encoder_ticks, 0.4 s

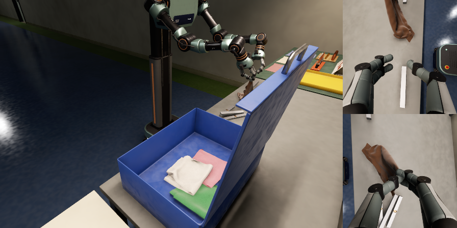R joints 45 -7 56 19 -80 0, 712 -79 1001, 32 42 -85, 94 -1 35, 0, tips 0 0 145, 12 0 146, -12 7 145. L joints 33 10 65 43 -88 -1, 634 194 954, 20 -56 -81, -98 -8 -19, 29, tips 0 24 145, 12 -23 147, -12 -23 146. Torso joints 823. Base. Camera 1109 -1222 1458, -56 63 -54, 74 67 0
2565,1974,2680,2266,1143,2043,0,0,0,145,12,0,146,-12,7,145,2428,2165,2791,2541,1044,2038,29,0,24,145,12,-23,147,-12,-23,146,823,0,0,2048

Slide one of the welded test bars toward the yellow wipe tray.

2532,1971,2804,2292,1061,2067,0,0,24,128,12,-19,135,-12,-12,136,2400,2187,2814,2661,1055,2070,30,0,24,145,12,-23,147,-12,-23,146,823,0,0,2048
